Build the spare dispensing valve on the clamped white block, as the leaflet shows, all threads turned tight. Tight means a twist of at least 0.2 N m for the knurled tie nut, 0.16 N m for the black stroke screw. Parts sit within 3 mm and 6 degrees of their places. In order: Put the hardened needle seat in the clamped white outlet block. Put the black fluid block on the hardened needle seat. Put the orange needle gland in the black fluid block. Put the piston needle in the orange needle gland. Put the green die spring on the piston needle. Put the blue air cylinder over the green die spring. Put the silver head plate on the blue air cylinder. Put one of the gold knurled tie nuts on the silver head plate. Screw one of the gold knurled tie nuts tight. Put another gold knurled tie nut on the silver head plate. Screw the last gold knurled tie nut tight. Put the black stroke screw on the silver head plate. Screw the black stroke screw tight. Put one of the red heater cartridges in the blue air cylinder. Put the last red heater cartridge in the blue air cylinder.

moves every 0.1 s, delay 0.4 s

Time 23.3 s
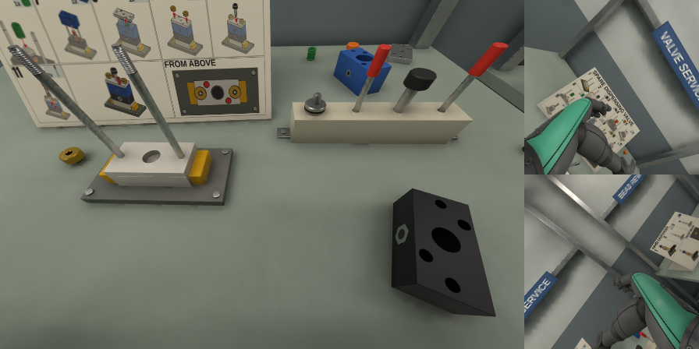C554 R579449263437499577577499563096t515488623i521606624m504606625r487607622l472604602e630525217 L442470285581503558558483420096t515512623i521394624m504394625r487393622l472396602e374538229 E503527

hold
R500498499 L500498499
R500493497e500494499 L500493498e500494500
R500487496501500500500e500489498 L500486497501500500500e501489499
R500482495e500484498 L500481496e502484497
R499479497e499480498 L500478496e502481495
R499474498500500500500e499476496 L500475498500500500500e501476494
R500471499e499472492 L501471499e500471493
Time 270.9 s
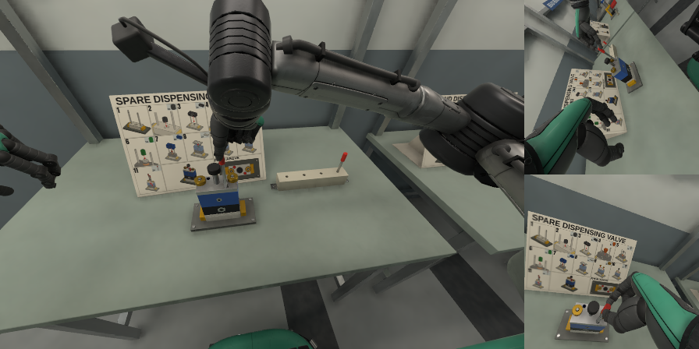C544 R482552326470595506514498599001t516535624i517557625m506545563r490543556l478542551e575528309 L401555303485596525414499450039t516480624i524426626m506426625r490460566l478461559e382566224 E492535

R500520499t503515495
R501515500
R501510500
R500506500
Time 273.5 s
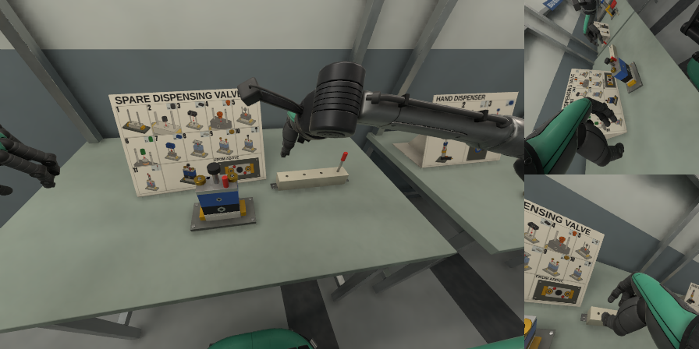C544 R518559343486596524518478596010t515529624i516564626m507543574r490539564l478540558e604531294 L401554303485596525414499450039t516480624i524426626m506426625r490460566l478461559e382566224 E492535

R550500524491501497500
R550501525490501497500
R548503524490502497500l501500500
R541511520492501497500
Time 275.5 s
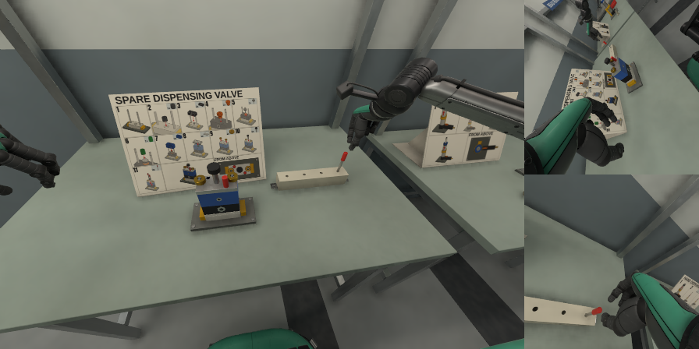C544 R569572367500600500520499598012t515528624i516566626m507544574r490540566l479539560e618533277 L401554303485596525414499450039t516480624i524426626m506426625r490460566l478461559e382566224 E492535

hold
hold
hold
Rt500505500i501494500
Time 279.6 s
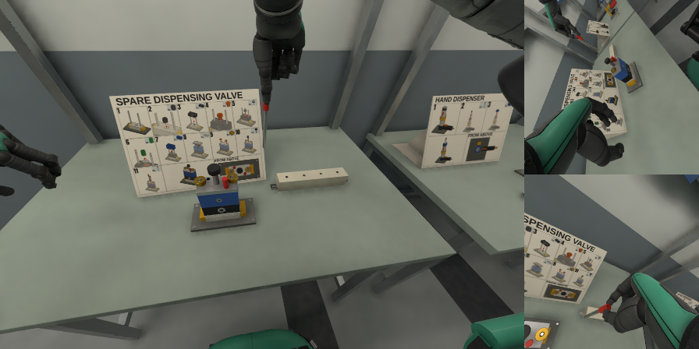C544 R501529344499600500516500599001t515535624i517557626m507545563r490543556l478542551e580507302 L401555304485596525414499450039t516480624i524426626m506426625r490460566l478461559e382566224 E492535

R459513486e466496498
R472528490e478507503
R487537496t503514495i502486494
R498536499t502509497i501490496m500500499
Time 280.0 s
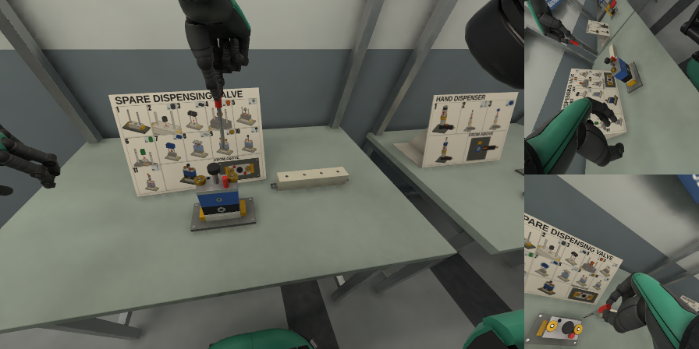C544 R479525336499600500515500599001t515535624i517557626m507545563r490543556l478542551e561497301 L401554303485596524414499450039t516480624i524426626m506426625r490460566l478461559e382566224 E492535

R502528500t501507498i500493497
R501516499500499500500t501507498m500500501l500499501
Ri501493498r500499501
R500501500
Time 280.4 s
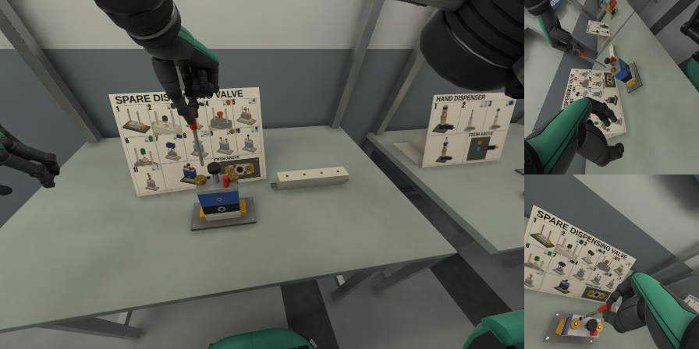C544 R469537333499600500515500599001t516535624i517557626m507545563r490543556l478542551e551498302 L401554303485596524414499450039t516480624i524426626m506426625r490460566l478461559e382566224 E492535

hold
hold
hold
hold
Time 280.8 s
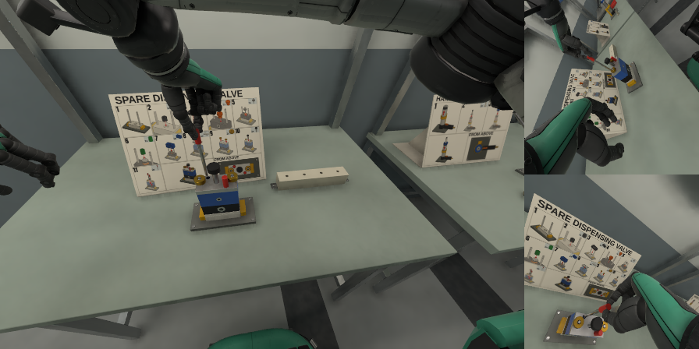C544 R469543333499600500514500599002t516534624i516557626m507545564r490543557l478541552e551501304 L401554303485596525414499450039t516480624i524426626m506426625r490460566l478461559e382566224 E492535

R500501499
R500503499501501500500
R500504499
R500503499
R500502500
R500502500
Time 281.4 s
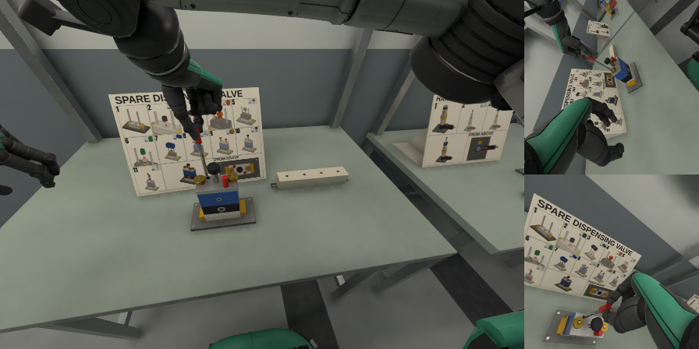C544 R470543333499600500514500599002t516534624i516557626m507545564r490542557l478541552e552501304 L401554303485596525414499450039t516480624i524426626m506426625r490460566l478461559e382566224 E492535

R500502500
R500503500
R500504500
R501505500
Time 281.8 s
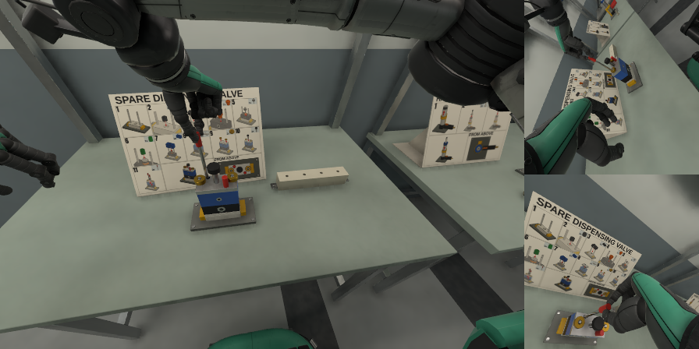C544 R470545333499600501515499599002t516534624i516557626m507545564r490542557l478541552e551502304 L401554303485596525414499450039t516480624i524426626m506426625r490460566l478461559e382566224 E492535

R501505499
R500505499
R500504500
R500504500
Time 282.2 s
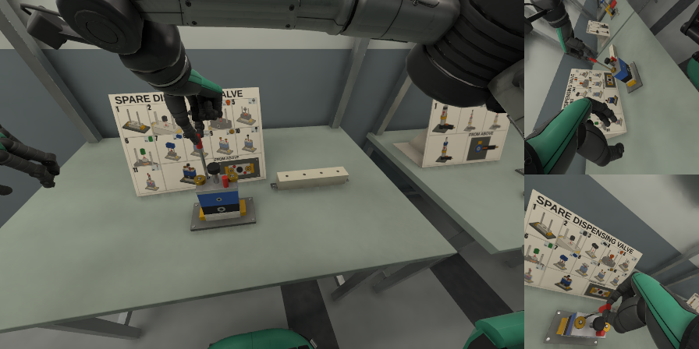C544 R469546333499600501515499599002t516534624i516557626m507545564r490542557l478541552e551502304 L401554303485596525414499450039t516480624i524426626m506426625r490460566l478461559e382566224 E492535

hold
hold
hold
R500509500
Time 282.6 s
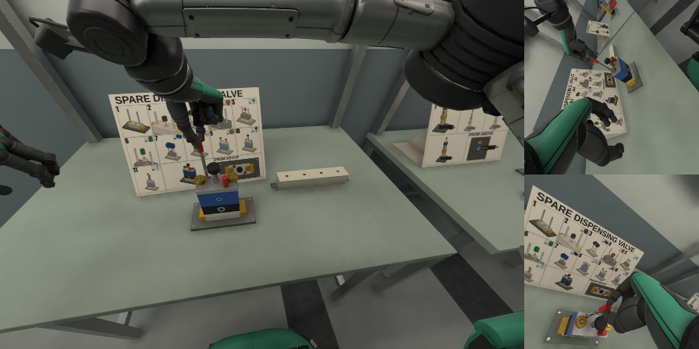C544 R469548333499600501515499599002t516534624i516557626m507545564r490542557l478541552e551503305 L401554303485596525414499450039t516480624i524426626m506426625r490460566l478461559e382566224 E492535

R500518500e500504502
R500524500e501507503
R500525499e502507503
R501527499t500506498i501491497l501500500
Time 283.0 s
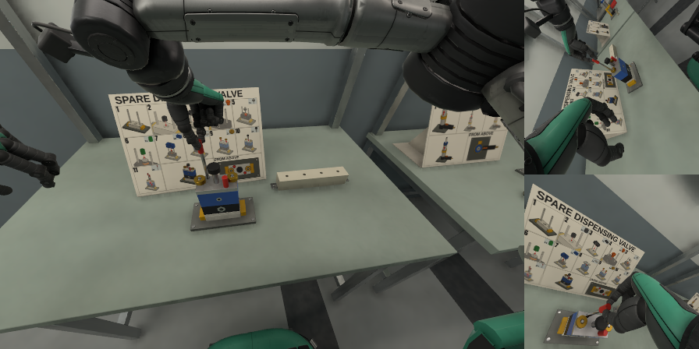C544 R470549333499600501515499599002t516534624i516557626m507545564r490542557l478541552e551504305 L401554303485596525414499450039t516480624i524426626m506426625r490460566l478461559e382566224 E492535

R500524500499499501500
R500520500
R500515500500500500500
R500509500
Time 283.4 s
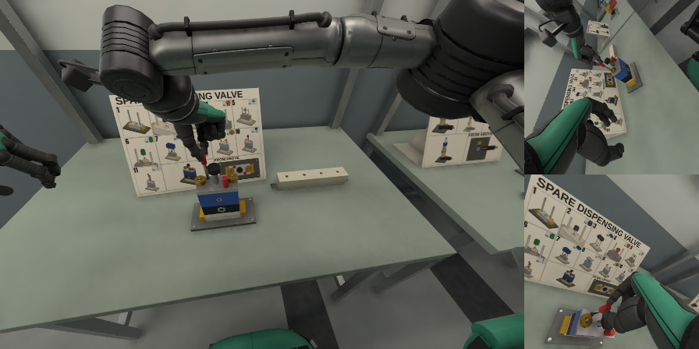C544 R469558333499600501515499599002t516534624i516557626m507545564r490542557l478541552e551507306 L401555303485596524414499450039t516480624i524426626m506426625r490460566l478461559e382566224 E492535

R500506499
hold
R500501500
hold
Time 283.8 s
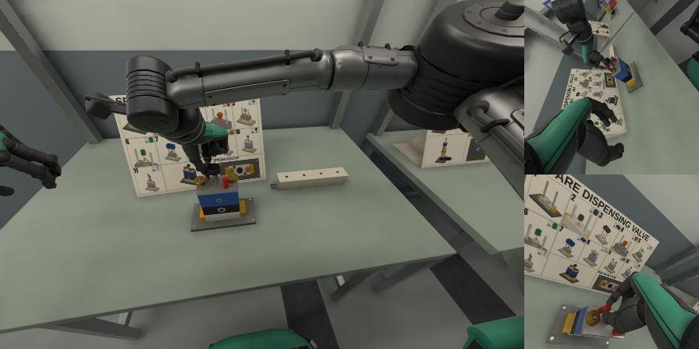C544 R469567333499600501514500599002t515533624i516557625m507545564r490542557l478541552e551511307 L401555304485596524414499450039t516480624i524426626m506426625r490460566l478461559e382566224 E492535

hold
hold
Rt501506499i501495499
R501499500500499500500t500502500i500498500
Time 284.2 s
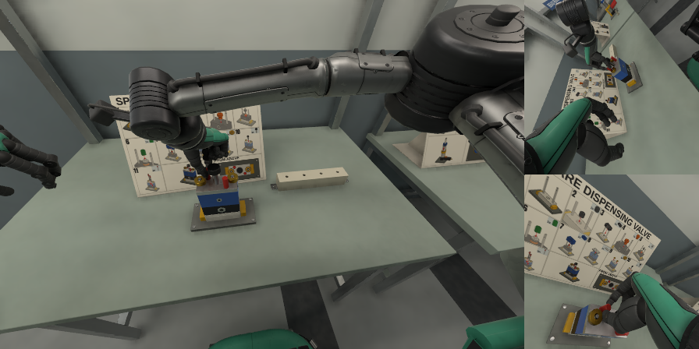C544 R469569333499600501514499599002t515533624i516557625m507545564r490542557l478541552e551511308 L401555304485596525414499450039t516480624i524426626m506426625r490460566l478461559e382566224 E492535

Rt500499500i500501500
R500498500500500500500t500498500
R500489499500501500500i500502499
R501477499t500498500
R504464500t500496500i499506500m500499501r500499501l500500501e506485495
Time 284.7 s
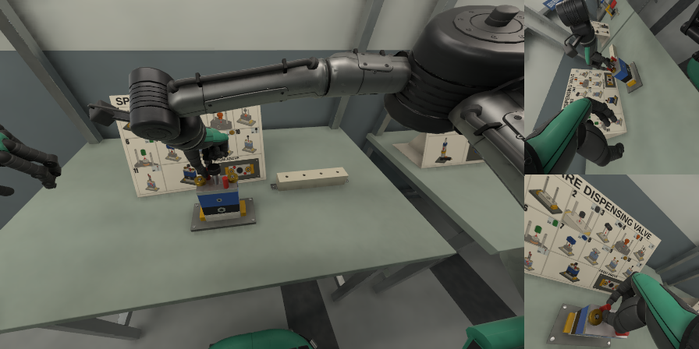C544 R469569333499600501514499599003t515533624i516557626m507545564r490542557l478541552e551511308 L401555304485596525414499450039t516480624i524426626m506426625r490460566l478461559e382566224 E492535

R510457502502498500500t500498500i499506500m500499505r500500502l501498503e513481493
R527466504505494501500m500500505r500499506l501498505e535484493
R545482507508490502500m500500503
R556493509510488502500m499500502l500500503
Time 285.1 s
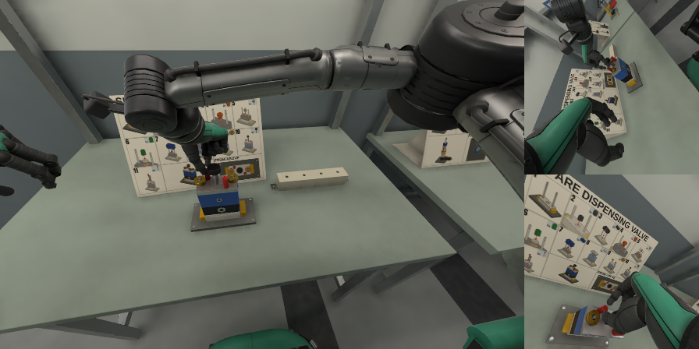C544 R470565333499600501514499599006t515531624i516559625m507545564r490542557l478541552e552510307 L401555304485596524414499450039t516480624i524426626m506426625r490460566l478461559e382566224 E492535

R558499509510488502500m499500502r500500502l500500502
R557500509510488501500m500500502r500500502l500500502e569512476
R556501509510488500500m500500502r500500502
R556502509508488499500m500500502
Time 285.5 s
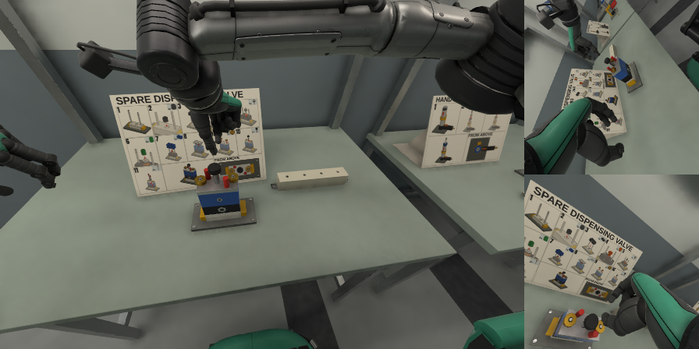C544 R480551335497600507507493600011t515529624i515565625m507544569r490541562l479539557e565504305 L401555304485596525414499450039t516480624i524426626m506426625r490460566l478461559e382566224 E492535

R556504509507488499500m500500502r500499501
R557505509506489498500m500500502
R557505510505489496500m500500502
R556506510503489494500
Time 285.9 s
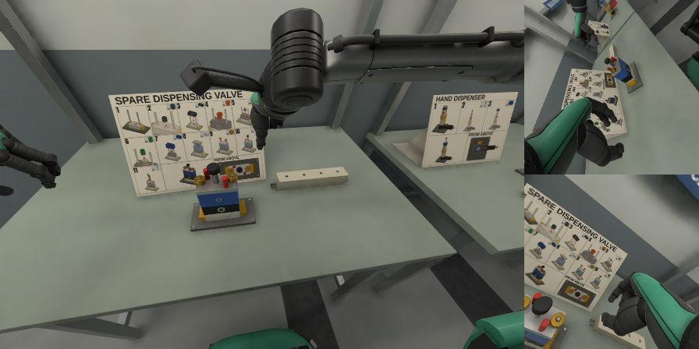C544 R503551339493597521489478597011t515529624i515565625m506544571r490541565l479539559e594509296 L401554303485596524414499450039t516480624i524426626m506426625r490460566l478461559e382566224 E492535

R555507510502489493500
R555507510502489493500
R555508511502489492500
R552508510502490492500
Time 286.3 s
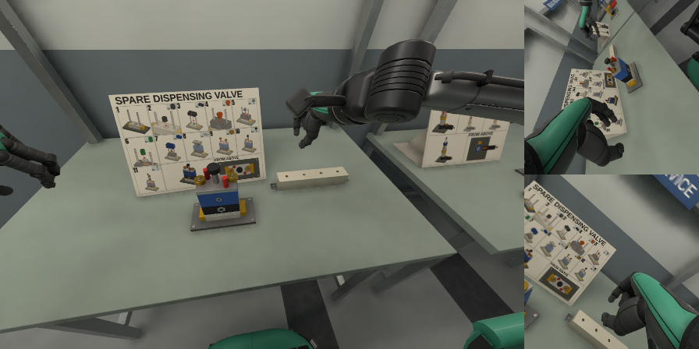C544 R526553344492595529473470591011t515529624i515565625m506543573r490540566l479539559e617522277 L401554303485596525414499450039t516480624i524426626m506426625r490460566l478461559e382566224 E492535

R546507509501491493500
R535505506501493494500
R523503504500495496500
R511502502500498498500
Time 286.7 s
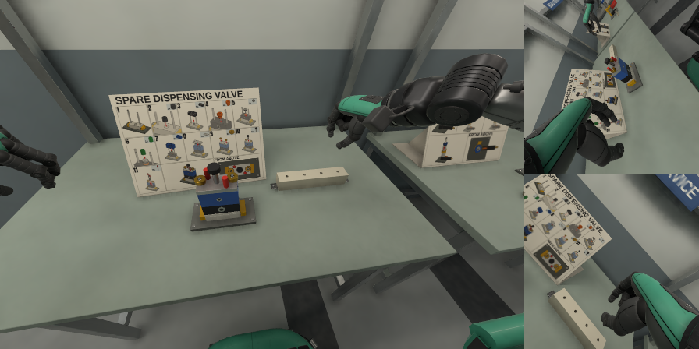C544 R549556348497595531456471585011t515529624i515565625m506543574r490540566l479539559e626531259 L401554303485596525414499450039t516480624i524426626m506426625r490460566l478461559e382566224 E492535

hold
hold
hold
hold
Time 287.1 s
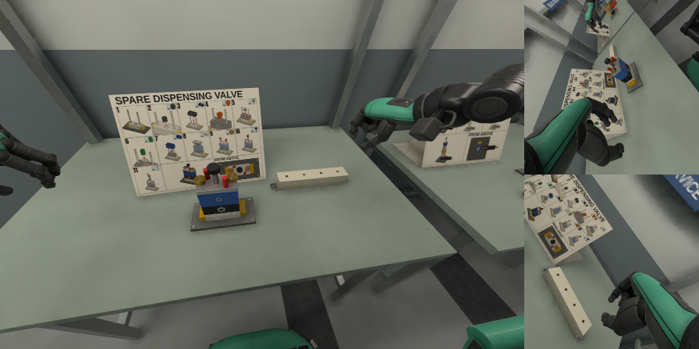C544 R565558351501595532445474579011t515529624i515565625m506543574r490540566l479539559e628534251 L401554303485596525414499450039t516480624i524426626m506426625r490460566l478461559e382566224 E492535

hold
hold
hold
hold
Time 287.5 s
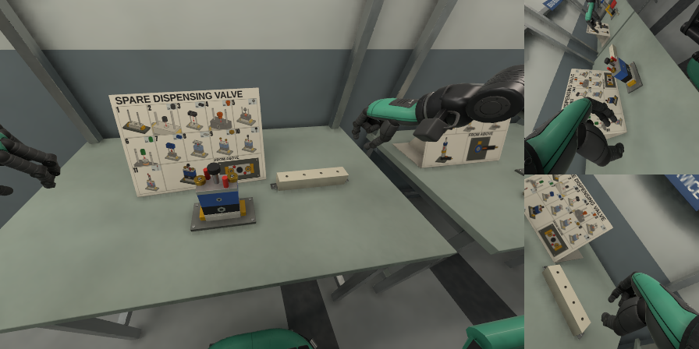C544 R566559351501595532445474579011t515529624i515565625m506543574r490540566l479539559e629534251 L401554303485596525414499450039t516480624i524426626m506426625r490460566l478461559e382566224 E492535

hold
hold
hold
hold
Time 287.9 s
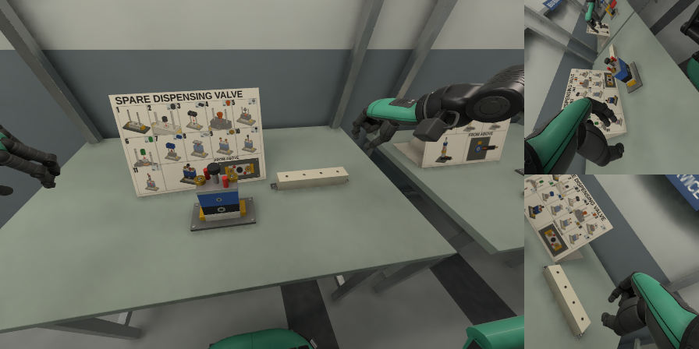C544 R566559351501595532445474579011t515529624i515565625m506543574r490540566l479539559e629534251 L401554303485596525414499450039t516480624i524426626m506426625r490460566l478461559e382566224 E492535

done
